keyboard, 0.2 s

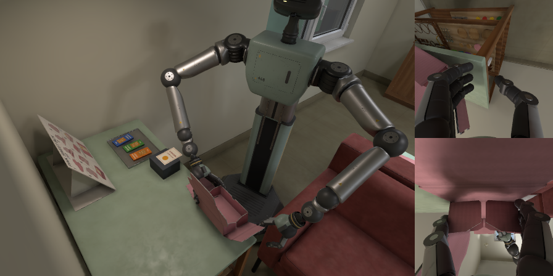R 81 1006 755, 45 55 -70, 82 5 57, 125, tips 0 -73 145, 23 64 149, 0 70 148, -23 72 146. L 308 993 544, -56 83 1, 48 33 -81, 40, tips 0 30 145, 23 -28 147, 0 -28 147, -23 -26 146. Base. Camera 1824, 4 65 75, 100 -7 0

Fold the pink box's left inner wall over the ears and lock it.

R> f1 x15 index 0 1 0 middle 0 -1 0 ring 0 -2 1 L> a19 r16 w7 i6 l2 x1 ring 0 -1 0
